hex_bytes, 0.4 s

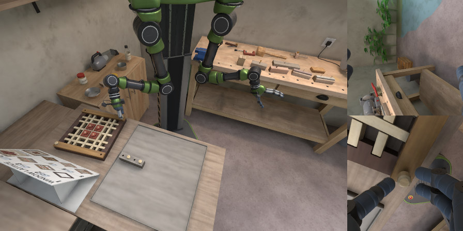R -312 807 703, 2 100 5, -29 -4 95, 25, tips 0 -21 146, 12 21 147, -12 20 146. L 688 734 799, 81 42 -41, -37 91 19, 126, tips 0 75 145, 12 -74 147, -12 -74 147. Base. Camera 882, 3 75 66, 100 -4 0

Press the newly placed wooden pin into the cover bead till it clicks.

7F78FD7E3800800800CDD800800800800800800800800800800800800800800800000800800800800800800800800800800800800
